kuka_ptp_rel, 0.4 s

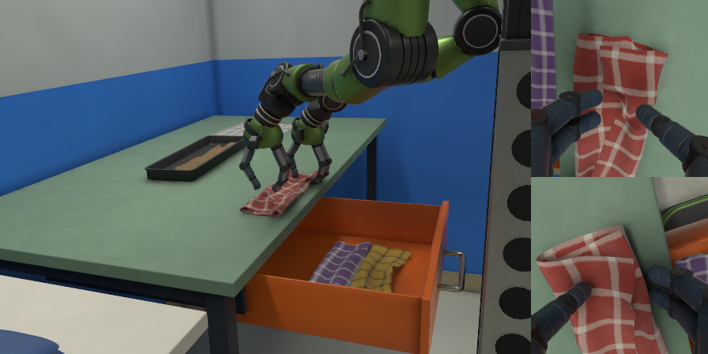R joints -7 -21 95 -24 -35 -146, 380 -215 819, 6 -2 -100, -97 22 -6, 52, tips 0 -35 146, 12 34 146, -12 34 147. L joints -42 -4 88 -31 -58 -124, 407 -10 857, -2 -1 -100, 100 5 -2, 31, tips 0 24 145, 12 -24 146, -12 -25 146. Torso joints 789. Base. Camera -48 1023 1204, 39 -88 -28, -92 -39 -5

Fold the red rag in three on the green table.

R: GRIP(52.6)
L: PTP_REL {A1 -1.29, A2 2.52, A3 -3.46, A4 -4.16, A5 -7.76, A6 14.21}
L: GRIP(32.1)
